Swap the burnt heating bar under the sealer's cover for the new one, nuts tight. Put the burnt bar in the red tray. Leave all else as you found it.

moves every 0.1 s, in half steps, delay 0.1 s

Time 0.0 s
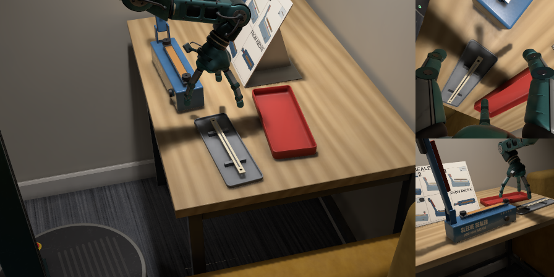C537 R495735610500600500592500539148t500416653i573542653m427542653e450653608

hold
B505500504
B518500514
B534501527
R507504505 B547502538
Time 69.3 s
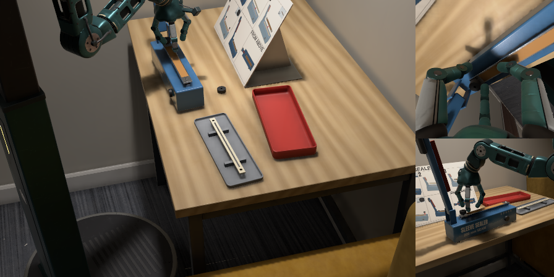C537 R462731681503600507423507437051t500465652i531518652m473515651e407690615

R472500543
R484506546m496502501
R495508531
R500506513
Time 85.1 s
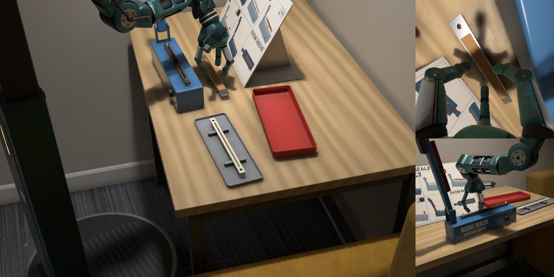C537 R495746665500600500426500568053t500462652i524514653m467519653e432682635

R473412491i505503499
R446434482
R421464472
R407488465
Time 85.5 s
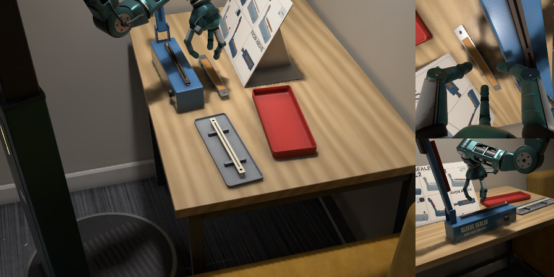C537 R487731663500600500426500568055t500464652i531518652m469518653e427684633

R409498464
R428500471
R453500481
R476502492
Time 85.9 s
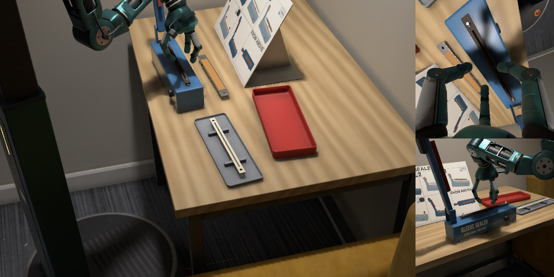C537 R471729657500600500426500568055t500465652i531518652m469518653e415688623

hold
hold
R500500500
Rt500503500i498499500m503498500
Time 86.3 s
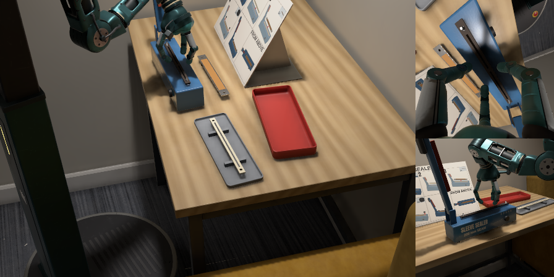C537 R469730656500600500426500568055t500465652i531518652m469518653e413689621

R498502501t500505500i496498500m505497500
R499506503t500505500
R500508504t500505500i496498500m505497500
R498506505i496498500
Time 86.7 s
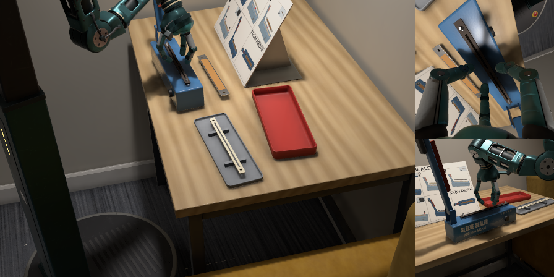C537 R469731656500600500427500568046t500469652i528516652m473515653e413689621

R498506505502500499500t500504499i496497499m505497498
R498508505t500511496i486492495m515492494
R499514503t500502499i498499499m503498499
R500518500t500498501i502501501m497502501
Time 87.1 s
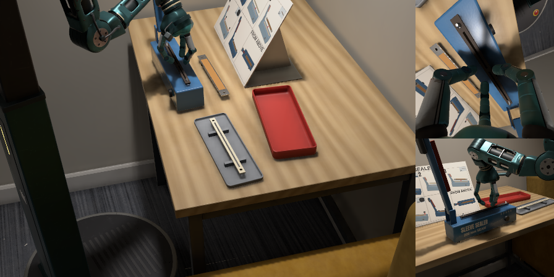C537 R468732657500600500427500568027t500477650i519511650m482510650e412689621

R500522500
R500522500
R495516498
R491508495
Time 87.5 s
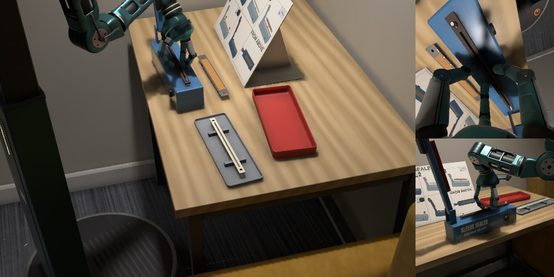C537 R468736657500600500427500568038t500473652i524514652m477513652e412689621

R493504499t500499500
hold
R500500500
hold
Ri492495500
Ri493496501
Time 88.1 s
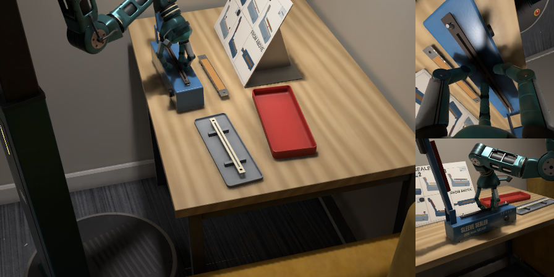C537 R467737657500600500426500568039t500472652i524514652m476514652e411689620

Ri493496501
Ri492495500
Ri493496499
Ri494497499
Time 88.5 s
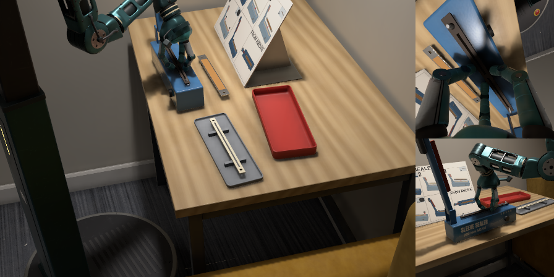C537 R467737657500600500427500568033t500472652i516509653m476514652e411689620

Ri493496498
Ri490494497
hold
Rt500501500i489494497
Ri488493495
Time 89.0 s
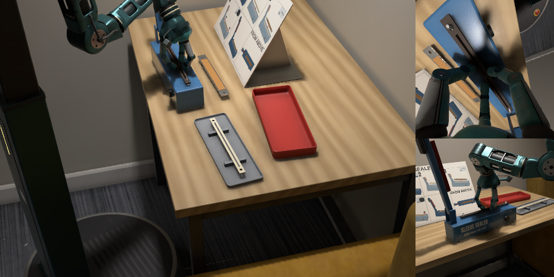C537 R467737657500600500427500568031t500471652i513507654m476514652e411689620

Ri486492493m501499500
hold
hold
R500496500
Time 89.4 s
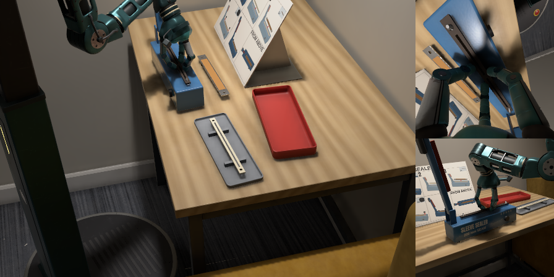C537 R467737657500600500426500568031t500471653i512507654m475514652e411689620

R502488499
R502480499
R502472499
R500470500
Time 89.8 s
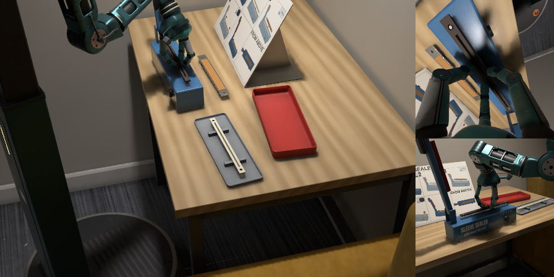C537 R467734657500600500427500568031t500471653i512507654m475514653e411689620

R500470500
R500482500
hold
hold
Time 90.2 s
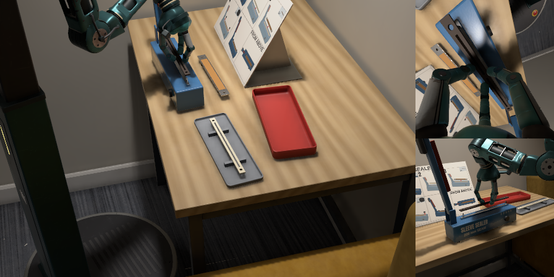C537 R467730657500600500427500568031t500471653i512507654m475514653e412689621

R520500486
R541500471500502500500
R567500451500504500500
R585500441500506500500
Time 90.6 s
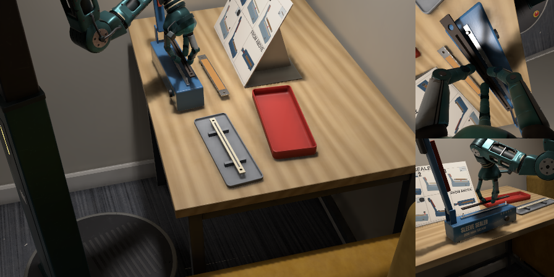C537 R472730653500600500427500568031t500471653i512507654m475514653e413689621

R594500432500506500500
R597500430500506500500
R597500430499506498500
R598500432499506498500
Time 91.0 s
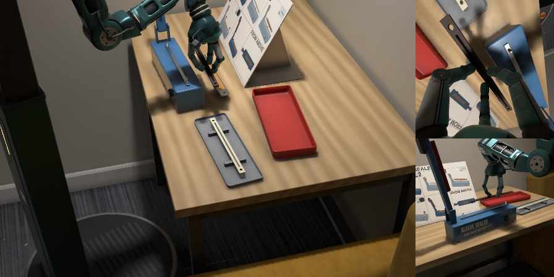C537 R491730639499600501430499571031t500471653i512507654m475514653e421688622

R597500430499506498500
R597500430499506498500
R597500430497506499500
R598500432499508498500
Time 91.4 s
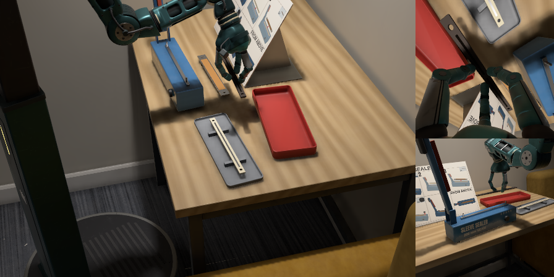C537 R511730625499600501433499574031t500471653i512507654m475514653e435684621

R598500432499506498500
R598500432499506498500
R596500433499506498500
R592500437499506498500
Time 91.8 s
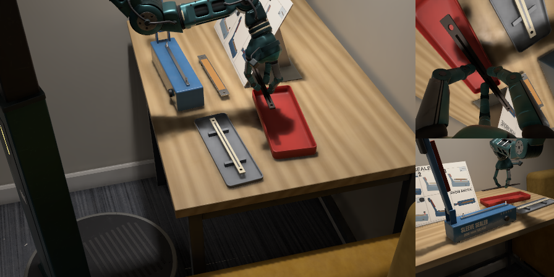C537 R531730610499600500437499577031t500471653i512507654m475514653e452675618

R575500448499506498500
R554498465
R527500482
R509498496
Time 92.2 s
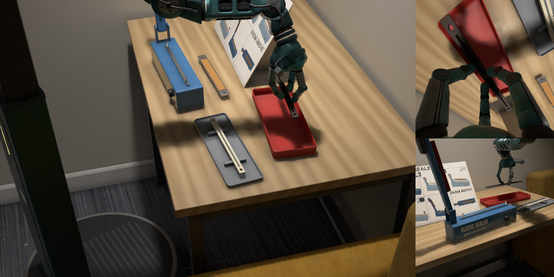C537 R545730600499600500439499580031t500471653i512507654m475514653e468662614

hold
hold
R487500500
R474500497
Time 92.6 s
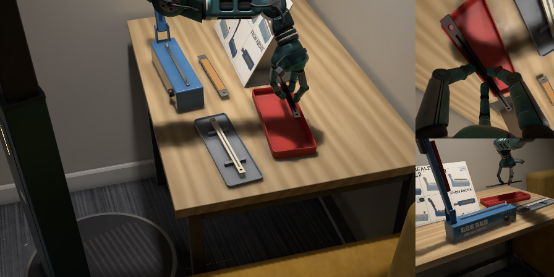C537 R545730600500600500439500579031t500471653i512507654m475514653e469661614

R464500495
R467500496499500498500
R479500497
R493500499500500500500
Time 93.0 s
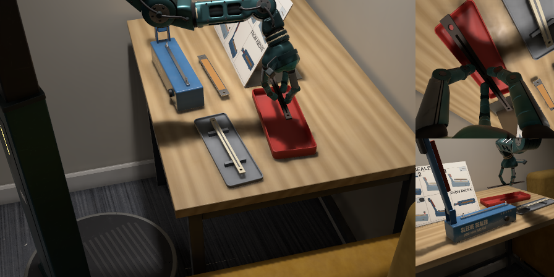C537 R538730599500600500439501579031t500471653i512507654m475514653e462668613

hold
hold
hold
hold
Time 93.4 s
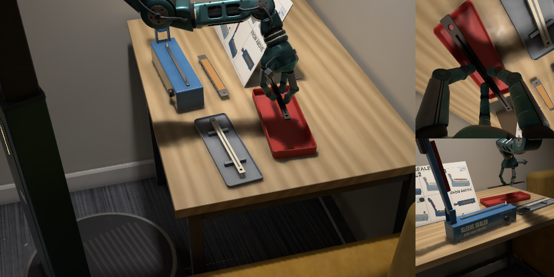C537 R538730599500600500439500579031t500471653i512507654m475514653e461669613

R498508501e500508500
R498522501e500524500
R500540500e500538500
R502552499e502544499
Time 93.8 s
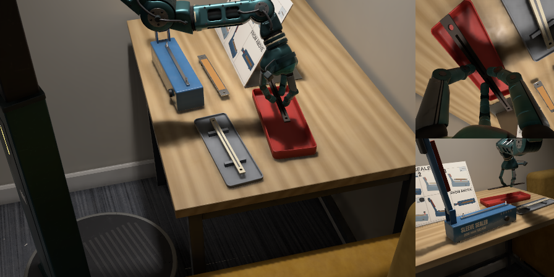C537 R538733599500600500439500580031t500471653i512507654m475514653e461671613

R502554499e502544499
R500550500e500544500
R498542501e500544500
R498542501e500544500
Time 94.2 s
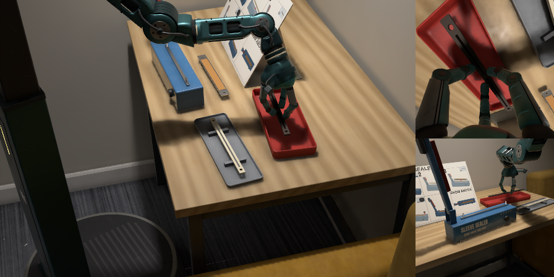C537 R538744599500600500439500579031t500471653i512507654m475514653e462679613

R500540500e500544500
R500542500e500544500
R500538500e500544500
R500528500e500542500
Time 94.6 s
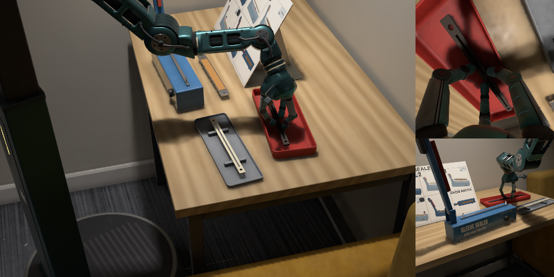C537 R538753599500600500439500579031t500471653i512507654m475514653e461688613

hold
Ri498499498
Ri499499497
hold
